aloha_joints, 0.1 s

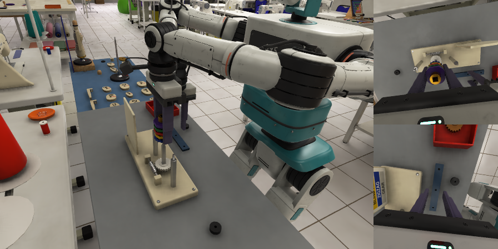R joints 107 43 -119 123 -88 69 -13, 367 -169 44, 0 1 -100, -100 1 0, 46. L joints 100 9 -92 77 -81 92 -111, 483 -2 157, 0 1 -100, 0 -100 -1, 50. Torso joints 344. Base. Camera 673 502 532, -39 -75 -54, -90 44 4
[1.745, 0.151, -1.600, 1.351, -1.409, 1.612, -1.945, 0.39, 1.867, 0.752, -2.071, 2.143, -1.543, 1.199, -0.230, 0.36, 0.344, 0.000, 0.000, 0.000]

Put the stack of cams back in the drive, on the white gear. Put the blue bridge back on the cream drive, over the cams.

[1.721, 0.152, -1.615, 1.361, -1.429, 1.587, -1.940, 0.31, 1.830, 0.743, -2.088, 2.133, -1.587, 1.173, -0.218, 0.36, 0.344, 0.000, 0.000, 0.000]
